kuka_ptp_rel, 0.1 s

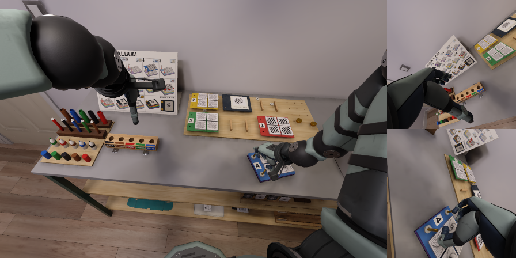R joints 142 23 -30 135 -25 22 -55, 376 -334 883, -7 -11 -99, 97 22 -9, 23, tips 14 15 90, 13 64 91, 5 37 63, -9 33 55. L joints 158 13 53 109 53 -19 3, 474 60 1153, 0 0 -100, -100 0 0, 81, tips 13 10 103, 18 -89 104, 3 -89 105, -11 -90 102. Torso joints 729. Base. Camera 126 -17 1457, 62 -13 -77, -21 -98 0

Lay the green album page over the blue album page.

R: PTP_REL {A1 -1.57, A2 -3.12, A3 3.72, A4 -2.57, A5 2.92, A6 0.12, A7 7.81}
L: PTP_REL {A1 0.10, A2 0.08, A3 0.05, A4 0.17, A5 0.03, A6 0.02, A7 0.08}
